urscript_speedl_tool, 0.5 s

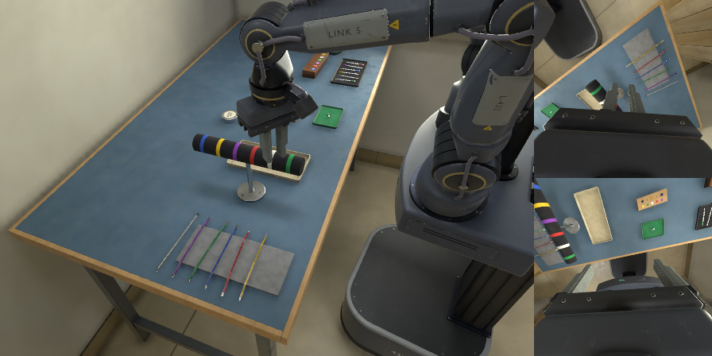R 107 352 845, 0 100 0, 50 0 87, 110. L -7 441 511, 0 100 0, -86 0 -50, 19. Camera 709, -3 70 71, 100 5 0

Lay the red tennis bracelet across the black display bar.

speedl(in_tool([-0.001, 0.098, 0.000, 0.00, 0.00, 0.00]), a=5) # right
rq_move(0) # right
speedl(in_tool([-0.041, 0.047, 0.133, 0.01, 0.00, 0.74]), a=5) # left
rq_move(212) # left
